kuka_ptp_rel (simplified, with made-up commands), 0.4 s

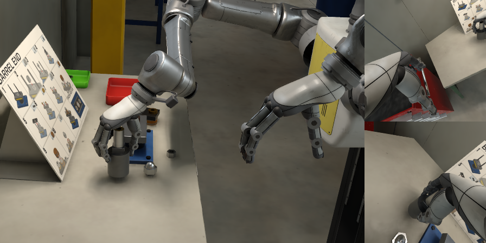R joints 100 26 -97 97 59 -60 91, 671 121 73, 0 -1 -100, 96 26 -1, 44, tips 13 19 134, 26 79 135, 7 80 136, -12 47 60. L joints -8 88 54 123 95 -99 30, 418 531 319, 0 0 -100, -100 0 0, 104, tips 9 10 133, 25 -112 135, 7 -113 135, -11 -113 131. Torso joints 589. Base. Camera 725 1292 750, -16 -88 -44, -99 13 8

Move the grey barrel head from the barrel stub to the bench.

R: PTP_REL {A1 -0.29, A2 -0.30, A3 -0.52, A4 -0.35, A5 -0.44, A6 0.45, A7 0.29}
R: GRIP(29.0)
L: PTP_REL {A1 -0.02, A2 0.00, A3 -0.09, A4 -0.03, A5 -0.04, A6 0.08, A7 -0.03}
